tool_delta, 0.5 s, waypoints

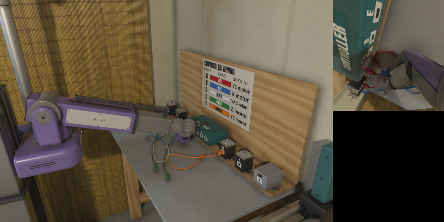R 68 664 1261, -16 6 99, 2 100 -5, 0, tips 16 36 122, 16 59 122, 7 32 70, -8 29 64, -17 31 57. Base. Camera 716, -2 39 92, 100 4 0

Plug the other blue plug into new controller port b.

R515505504500500500500t501509497i501495499m500500501r500500499l500500501 B500500500
